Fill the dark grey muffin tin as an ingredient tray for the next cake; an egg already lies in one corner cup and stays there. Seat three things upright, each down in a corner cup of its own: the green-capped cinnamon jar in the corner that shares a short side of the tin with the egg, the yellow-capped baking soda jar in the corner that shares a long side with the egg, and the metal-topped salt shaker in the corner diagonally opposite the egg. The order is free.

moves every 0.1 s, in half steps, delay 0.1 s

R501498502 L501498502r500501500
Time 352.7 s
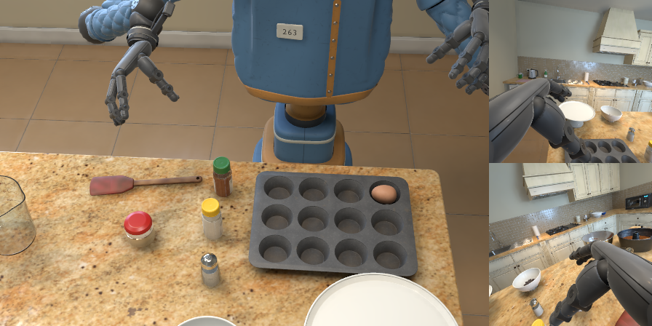C549 R444707473542560432422485439096t517487622i529606624m506607625r482607621e398726569 L589690477431563463484536592096t517513622i529394624m506393625r482393621e643743529

L489502499t500495502i499506501m500506500r501506500
L469510492t500489502i499511501m500512500r501512500
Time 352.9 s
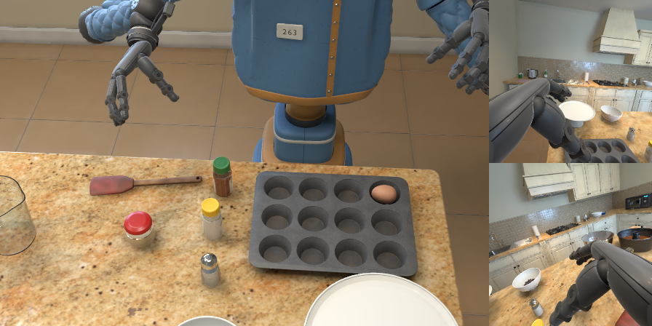C549 R444707472542560432422485439096t517487622i529606624m506607625r482607621e398726569 L588690477431563463484536592096t517513622i529394624m506393625r482394621e643743529

L445520481502500499500i499511501m500512500r501512500
L425530474505500497500t500489500m500511500r501511500
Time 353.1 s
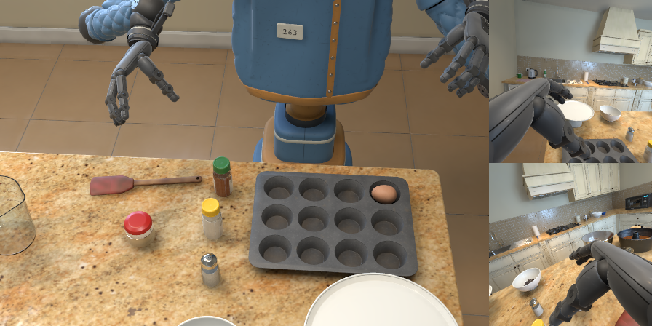C549 R444707473542560432422485439096t517487622i529606624m506607625r482607621e398726569 L584692475431563464484536592087t517505624i528403625m506402625r483402621e642743528

L414536471507500496500t500497500i500505500m500505500r500505500
L410538472511502495500t500497500i500504500m500504500r500503500
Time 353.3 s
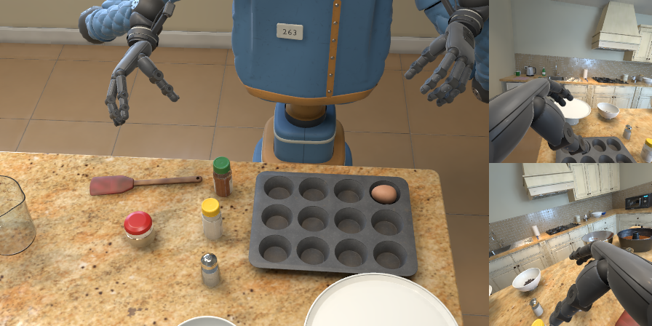C549 R444707472542560432422485439096t517487622i529606624m506607625r482607621e398726569 L575696472432565465485534593076t517499624i528406625m506408625r483408621e638744525

R501496504 L408538475513502493500t500496500i500502500
L409538478513500493500t500482500i500507501m500505500
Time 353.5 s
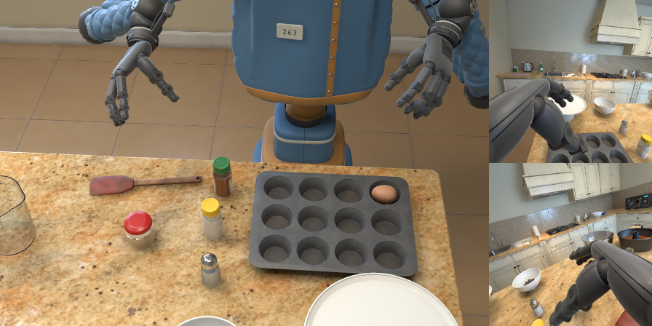C549 R444707472542560432422486439096t517487622i529606624m506607625r482607621e398726568 L565701469433568469486529595073t517499624i528409625m506409625r483409621e633744521

L409540483513500493500t500499500i500501500m500501500
L409542485513502493500t500489500i499508500m500504500
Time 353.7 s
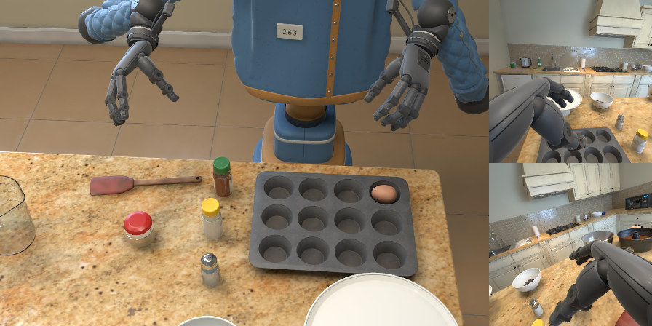C549 R444707472542560432422486439096t517487622i529606624m506607625r482607621e398726569 L554706466436571473487525596062t517490624i527412625m506412625r484410621e626743517

L410542489513502494500t500508499i500497499m500498500
L409544493513502494500
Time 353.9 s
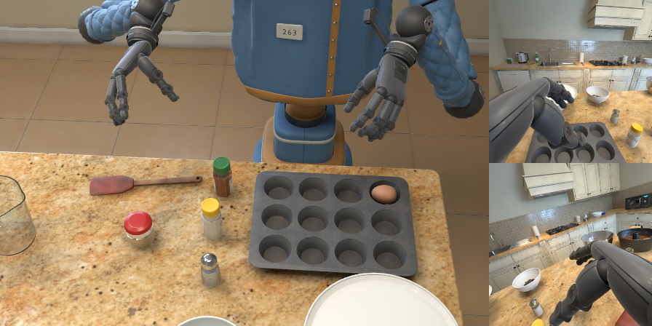C549 R443707473542560432422486439096t517487622i529606624m506607625r482607621e398726569 L544711464438575477489520597059t517489624i527415625m506413625r484410621e618744513

L410546497513502493500
L409546501513502493500e444492484
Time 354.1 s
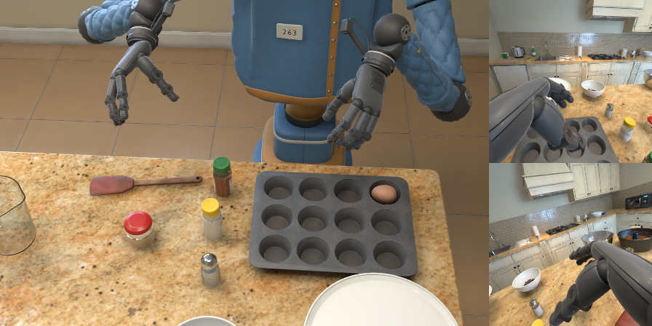C549 R443707473542560432422486439096t517487622i529606624m506607625r482607621e398726569 L533717464439577481490516598068t517495623i527411625m506411625r484410621e610744511

L411546507513502494500t500501500e467472476
L414548512513500494500e477460469
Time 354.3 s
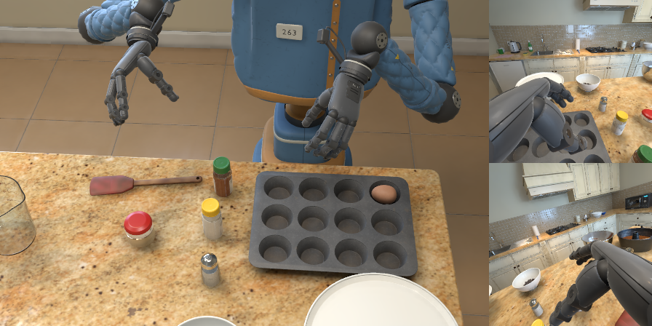C549 R443707473542560432422486439096t517487622i529606624m506607625r482607621e398726569 L523722464442580486491511599070t517496623i528410624m506410625r484410621e604743510

L418550518513500493500e475456469
L419552523511502495500e462472481
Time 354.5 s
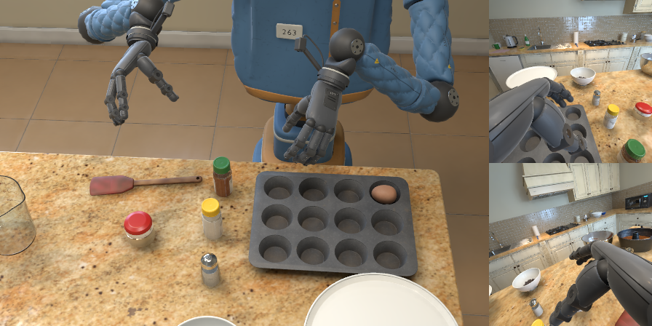C549 R443707473542560432422486439096t517487622i529606624m506607625r482607621e398726569 L513728465444582490491506599070t517497623i528410624m506410625r484410621e601739506

L421552531509502496500e446498498
L425552536506500498500e439514510
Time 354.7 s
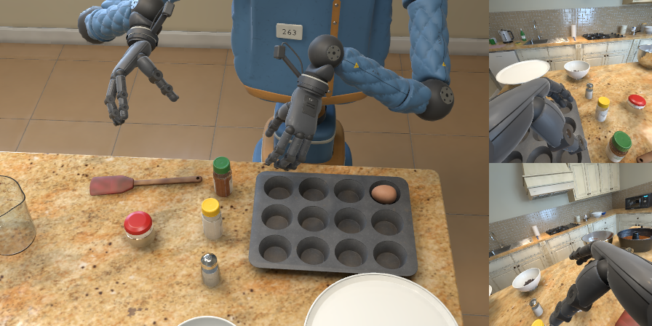C549 R443707473542560432422486439096t517487622i529606624m506607625r482607621e398726569 L504735468446584494492502600070t517497623i528410624m506410625r484410621e597735504

L436544538502500499500
L453534533
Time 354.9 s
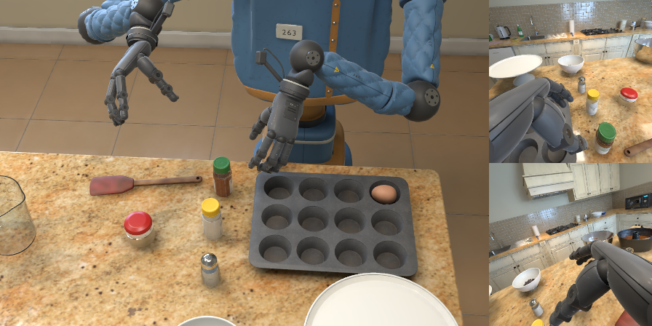C549 R443707473542560432422486439096t517487622i529606624m506607625r482607621e398726568 L495740472446584495492500600070t517497623i528410624m506410625r484410621e590737505

L473520522
L492506510
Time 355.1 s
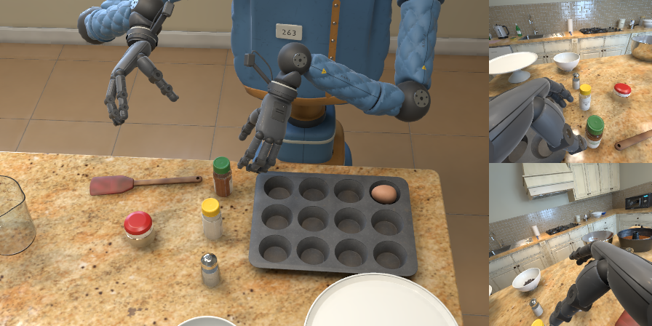C549 R443707473542560432422486439096t517487622i529606624m506607625r482607621e398726568 L490744475447585495492500600070t517497623i528410624m506410625r484410621e585739507

L501498504
L502498501
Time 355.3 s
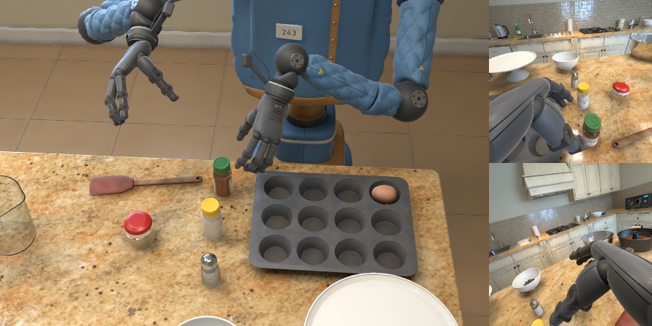C549 R443707473542560432422486439096t517487622i529606624m506607625r482607621e398726568 L490745476447584495492500600070t517497623i528410624m506410625r484410621e584739507

Lt500498500i500502500m500501500
L496506501t500494500i499506500m500505500r500505500
L488522501
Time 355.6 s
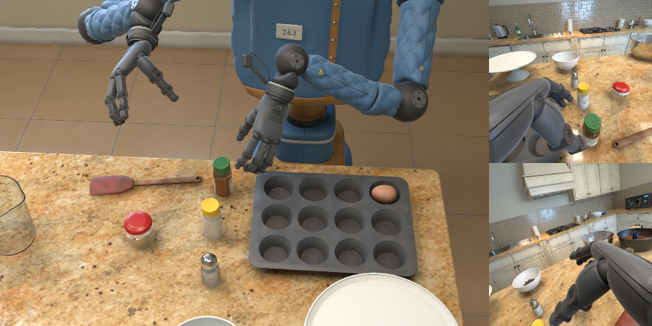C549 R443707473542560432422486439096t517487622i529606624m506607625r482607621e398726568 L490745476447584495492500600070t517496623i528410624m506410625r484410621e584740507

L477540500t500494500i499506500m500505500r500505500e488508509
L468554498t500495500i499505500m500505500r500505500e488498501
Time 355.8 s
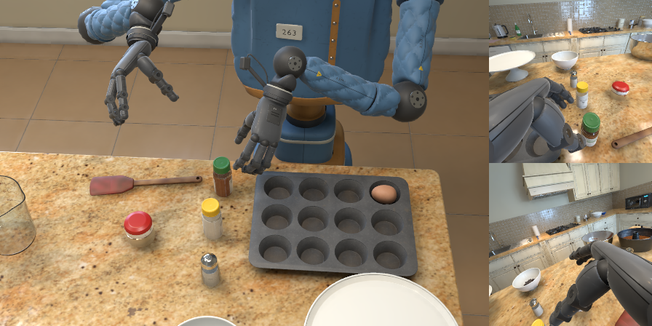C549 R443707473542560432422486439096t517487622i529606624m506607625r482607621e398726568 L488747476447584495492500600062t517492623i527415624m506414625r484413621e583740508

L467554499t500495500i499505500m500505500r500505500e490486492
L473544499501498502500t500496500i500505500m500505500r500505500e489482490
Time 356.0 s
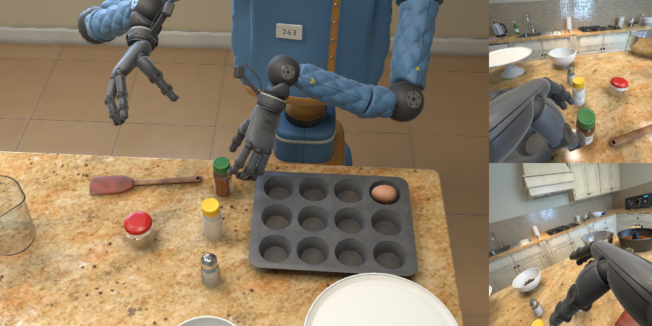C549 R443707473542560432422486439096t517487622i529606624m506607625r482607621e398726569 L484753475447584496492500600056t517489623i527418624m506416625r484416621e582740508

L482530501t500496500i500505500m500505500r500505500e490486492
L488522501500500500500t500496500i500505500m500505500r500505500e492490494
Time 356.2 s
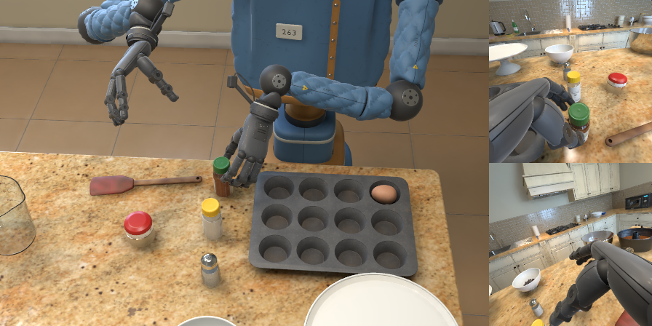C549 R443707473542560432422486439096t517487622i529606624m506607625r482607621e398726568 L481759475446584495491500600050t517487623i527421624m506420625r484419621e581739507

L492512502t500496500i500505500m500505500r500505500e495492497
L498502501t500496500i500504500m500505500r500505500
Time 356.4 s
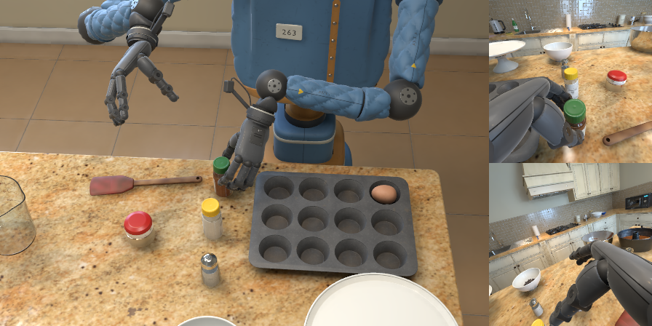C549 R443707473542560432422486439096t517487622i529606624m506607625r482607621e398726568 L479762475446584495491500600045t517485623i526424624m506423625r485422621e580738507

Lt500496500i500504500m500505500r500505500
Lt500501500i500504500m500505500r500505500
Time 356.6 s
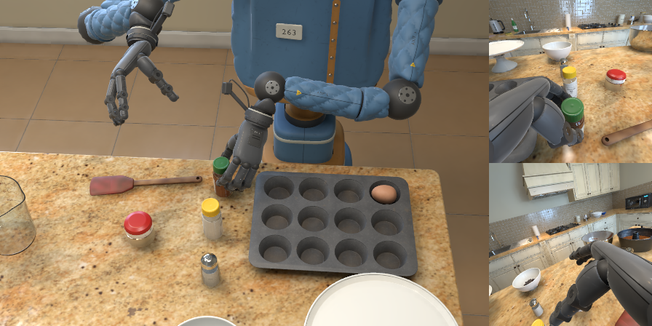C549 R443707473542560432422486439096t517487622i529606624m506607625r482607621e398726569 L478763475446584495491500600040t517483623i526426624m506426625r485425621e580737507

Lt499500500i500501500m500501500r501506500
Lt500491499i500503499m500501499
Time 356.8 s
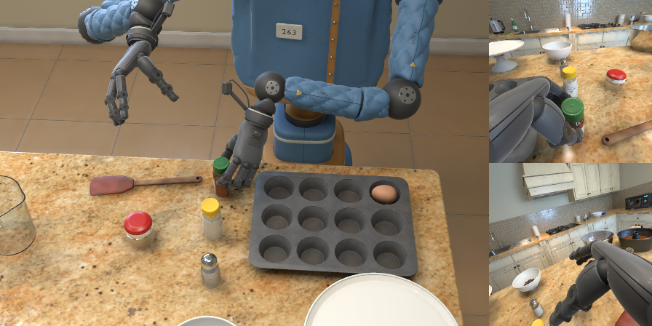C549 R443707473542560432422486439096t517487622i529606624m506607625r482607621e398726569 L479763475446584495491500600039t517483624i526428625m506428625r485428621e580737507

Lt501482497i500506499m500502499
L505496505t502479496i499509498m500505498
